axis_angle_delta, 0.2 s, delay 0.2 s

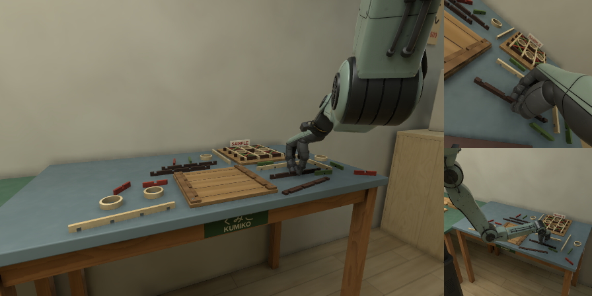R 623 -181 23, 0 0 -100, 98 19 0, 5, tips 19 42 148, 31 65 150, 9 67 149, -13 49 76. Base. Camera -103 214 278, 96 -16 -22, -16 -99 0

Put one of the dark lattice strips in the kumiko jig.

position: 0.0 0.6 2.6; rotation: -0.73 -0.69 0.01 0.5; gripper: 0.0; thumb: 0.1 0.5 -0.1; index: -0.1 -0.3 -0.1; middle: 0.0 -0.2 -0.1; ring: 0.0 0.1 -0.4
